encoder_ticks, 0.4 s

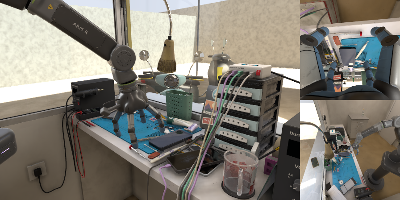R joints 1 35 25 96 -14 41 -57, 552 197 78, 16 14 -98, 7 99 16, 133, tips 0 -74 147, 74 0 147, 0 74 147, -74 0 147. Camera 641 -450 361, -8 96 -26, 100 7 -3
2061,2445,2333,3135,1888,2517,1397,133,0,-74,147,74,0,147,0,74,147,-74,0,147

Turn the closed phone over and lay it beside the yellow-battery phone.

2186,2305,2428,3310,1988,2352,1315,134,0,-74,147,74,0,147,0,75,147,-75,0,147
